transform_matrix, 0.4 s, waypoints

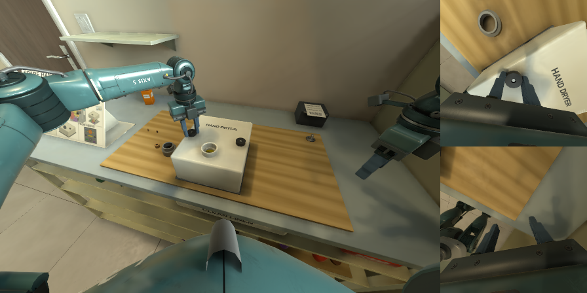R 342 -359 207, 0 0 -100, 47 -88 0, 64. L 546 115 154, 0 -1 -100, 51 -86 1, 33. Base. Head 1 43. Camera 112 1 484, 73 1 -68, 2 -100 0
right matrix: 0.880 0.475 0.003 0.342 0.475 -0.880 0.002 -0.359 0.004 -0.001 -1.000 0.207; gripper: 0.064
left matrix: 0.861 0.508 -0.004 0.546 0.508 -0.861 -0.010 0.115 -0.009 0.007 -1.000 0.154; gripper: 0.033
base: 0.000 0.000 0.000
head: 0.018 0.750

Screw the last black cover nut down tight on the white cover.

left matrix: 0.936 -0.353 -0.002 0.546 -0.353 -0.936 -0.006 0.115 0.000 0.006 -1.000 0.153; gripper: 0.024
